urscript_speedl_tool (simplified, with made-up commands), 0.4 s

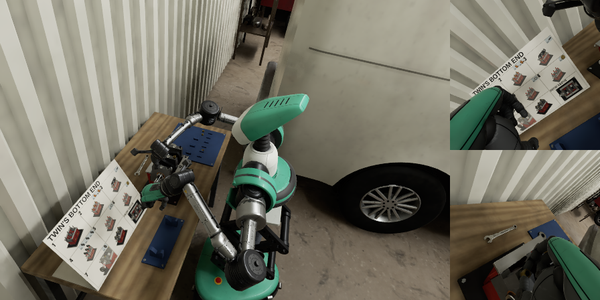R -200 937 963, 0 100 1, -26 -1 97, 1, tips 17 35 106, 18 57 108, 6 44 63, -10 42 56, -22 42 51. L -141 831 644, 0 100 -1, 97 -1 -24, 22, tips 15 -21 124, 15 -72 125, 6 -43 74, -10 -40 66, -21 -39 60. Base. Camera 1112, 9 63 77, 99 -14 0

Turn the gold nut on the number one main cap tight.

right: speedl(in_tool([0.001, 0.001, -0.005, 0.00, -0.01, -0.73]), a=5)
right: rq_move(242)
right: set_thumb([-0.002, -0.025, 0.010])
right: set_index([-0.002, 0.024, 0.007])
right: set_middle([0.000, 0.000, 0.000])
right: set_ring([0.001, -0.003, 0.001])
right: set_little([0.000, 0.000, 0.000])
left: speedl(in_tool([0.000, 0.000, 0.000, 0.00, 0.00, 0.00]), a=5)
left: rq_move(196)
left: set_thumb([0.000, 0.000, 0.000])
left: set_index([0.000, 0.000, 0.000])
left: set_middle([0.000, 0.000, 0.000])
left: set_ring([0.000, 0.000, 0.000])
left: set_little([0.000, 0.000, 0.000])
set_base([0.000, 0.000, 0.000])
